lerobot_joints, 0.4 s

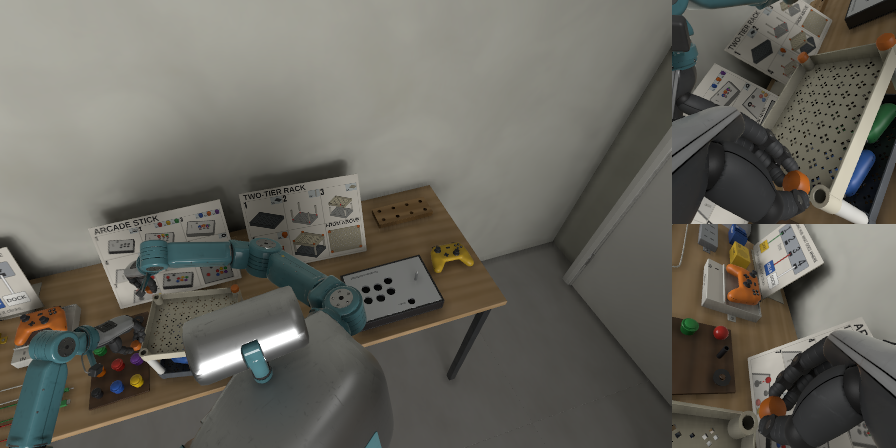R joints 90 6 -59 75 44 -88 39, 631 6 227, 1 -2 -100, 96 28 0, 17, tips 15 30 124, 22 62 125, 4 61 125. L joints 88 44 -60 101 97 -76 -18, 507 129 228, -1 -2 -100, -28 96 -2, 17, tips 16 -30 124, 22 -64 125, 4 -61 125. Torso joints 238. Base. Camera -215 117 1207, 44 -49 -75, -77 -64 -3
{"right_j1.pos": 89.7, "right_j2.pos": 5.8, "right_j3.pos": -58.5, "right_j4.pos": 74.8, "right_j5.pos": 43.7, "right_j6.pos": -87.9, "right_j7.pos": 38.9, "right_grip.pos": 17, "right_thumb_x.pos": 15.2, "right_thumb_y.pos": 29.5, "right_thumb_z.pos": 124.2, "right_index_x.pos": 22.1, "right_index_y.pos": 61.6, "right_index_z.pos": 125.2, "right_middle_x.pos": 4.3, "right_middle_y.pos": 60.7, "right_middle_z.pos": 125.4, "left_j1.pos": 87.9, "left_j2.pos": 43.7, "left_j3.pos": -59.9, "left_j4.pos": 101.4, "left_j5.pos": 97.4, "left_j6.pos": -76.4, "left_j7.pos": -18.4, "left_grip.pos": 17, "left_thumb_x.pos": 15.8, "left_thumb_y.pos": -30.4, "left_thumb_z.pos": 124.1, "left_index_x.pos": 21.5, "left_index_y.pos": -63.5, "left_index_z.pos": 125.1, "left_middle_x.pos": 4.1, "left_middle_y.pos": -60.6, "left_middle_z.pos": 124.9, "t1.pos": 238.1, "forward.pos": 0.0, "left.pos": 0.0, "turn_left.pos": 0.0}

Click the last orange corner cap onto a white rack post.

{"right_j1.pos": 87.5, "right_j2.pos": 6.9, "right_j3.pos": -59.2, "right_j4.pos": 76.9, "right_j5.pos": 42.1, "right_j6.pos": -86.6, "right_j7.pos": 40.1, "right_grip.pos": 2, "right_thumb_x.pos": 17.5, "right_thumb_y.pos": 49.6, "right_thumb_z.pos": 118.1, "right_index_x.pos": 20.2, "right_index_y.pos": 49.4, "right_index_z.pos": 120.6, "right_middle_x.pos": 4.4, "right_middle_y.pos": 53.3, "right_middle_z.pos": 121.9, "left_j1.pos": 85.8, "left_j2.pos": 44.2, "left_j3.pos": -60.3, "left_j4.pos": 102.2, "left_j5.pos": 96.1, "left_j6.pos": -74.4, "left_j7.pos": -18.5, "left_grip.pos": 2, "left_thumb_x.pos": 18.1, "left_thumb_y.pos": -47.6, "left_thumb_z.pos": 119.0, "left_index_x.pos": 20.5, "left_index_y.pos": -50.6, "left_index_z.pos": 121.0, "left_middle_x.pos": 4.0, "left_middle_y.pos": -55.1, "left_middle_z.pos": 122.8, "t1.pos": 238.1, "forward.pos": 0.0, "left.pos": 0.0, "turn_left.pos": 0.0}
